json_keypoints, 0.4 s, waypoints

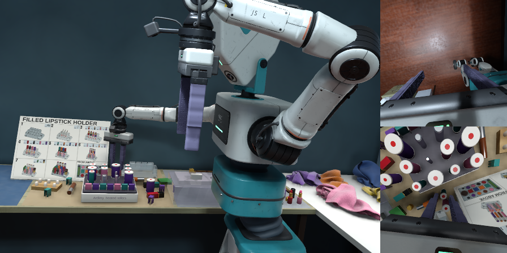R 475 -592 861, 0 0 -100, 90 -44 0, 35. L 306 398 1241, 0 0 -100, 0 -100 0, 128. Base. Camera 410 1096 1390, -15 -97 -18, -99 14 9
{"right": {"points": [474.9, -592.0, 980.6, 449.7, -580.1, 860.6, 499.5, -604.6, 860.5]}, "left": {"points": [305.6, 397.9, 1361.4, 306.0, 323.8, 1241.4, 305.7, 471.8, 1241.3]}, "base": [0.0, 0.0, 0.000]}

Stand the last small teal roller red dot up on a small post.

{"right": {"points": [475.0, -592.2, 954.5, 465.5, -588.1, 834.5, 483.8, -597.1, 834.5]}, "left": {"points": [305.6, 397.7, 1361.5, 305.9, 323.6, 1241.5, 305.7, 471.6, 1241.4]}}
